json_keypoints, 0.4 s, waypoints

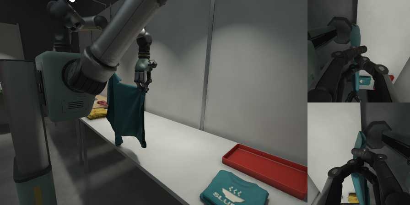R 365 -183 439, -1 0 -100, -100 0 1, 0, tips 0 1 141, 23 -6 142, 0 16 149, -23 -6 142. L 365 153 529, 0 0 -100, 100 0 0, 0, tips 0 -1 142, 23 8 141, 0 -16 149, -23 7 141. Base. Camera -112 -782 533, 66 72 -22, 74 -67 1
{"right": {"points": [365.6, -183.3, 559.4, 374.5, -182.7, 439.3, 354.5, -182.8, 439.5], "thumb": [0.0, 0.9, 140.9], "index": [23.0, -5.7, 141.7], "middle": [0.0, 15.6, 149.4], "ring": [-23.0, -6.0, 141.6]}, "left": {"points": [365.6, 152.6, 649.4, 375.3, 152.7, 529.3, 355.3, 152.7, 529.4], "thumb": [0.0, -1.5, 142.0], "index": [23.0, 7.8, 141.2], "middle": [0.0, -15.6, 148.6], "ring": [-23.0, 6.6, 141.1]}, "base": [0.0, 0.0, 0.000]}

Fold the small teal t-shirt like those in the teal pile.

{"right": {"points": [371.8, -183.5, 556.7, 380.9, -183.0, 436.7, 360.9, -183.1, 436.8], "thumb": [0.0, 13.2, 133.4], "index": [23.0, -5.9, 141.7], "middle": [0.0, -7.6, 140.2], "ring": [-23.0, -7.1, 141.0]}, "left": {"points": [371.2, 153.4, 646.8, 380.9, 153.7, 526.8, 360.9, 153.6, 526.8], "thumb": [0.0, -16.8, 131.9], "index": [23.0, 8.2, 140.4], "middle": [0.0, 5.1, 140.4], "ring": [-23.0, 6.1, 141.3]}, "base": [0.1, 0.0, 0.000]}
